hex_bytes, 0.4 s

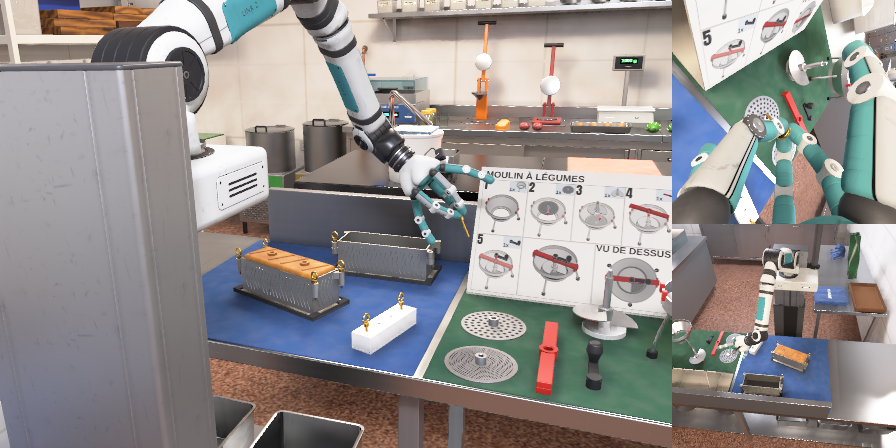R 250 343 1219, 69 63 -35, -28 -21 -94, 0, tips 0 -6 145, 90 -29 145, 6 7 147, -6 8 146, -89 -29 145. Base. Camera 552, -1 29 96, 100 2 0

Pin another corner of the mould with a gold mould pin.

57148A6D26FD46C9A7DA6800800800800800800800800800800800800800800800800800800
